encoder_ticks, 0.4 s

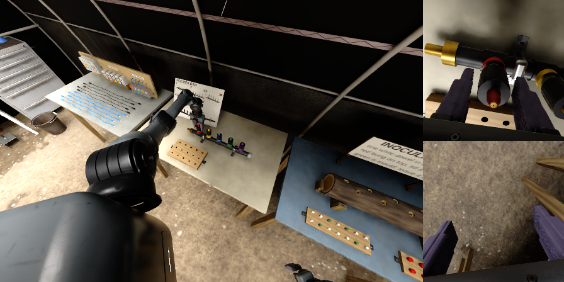R joints 7 -2 -10 92 -2 -99 12, 468 -163 925, 0 0 -100, 0 100 0, 94. L joints 9 54 31 36 -75 -51 -111, 285 749 931, 0 0 -100, 74 -68 0, 48. Torso joints 596. Base. Head 73 55. Camera 181 69 1719, 16 55 -82, 96 -29 0
2131,2030,1930,3092,2029,919,2186,94,2151,2660,2396,2454,1190,1464,781,48,596,0,0,2048,2883,2672

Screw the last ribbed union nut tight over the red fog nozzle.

2131,2029,1930,3092,2029,919,2187,94,2145,2662,2421,2475,1153,1446,864,48,596,0,0,2048,2883,2672
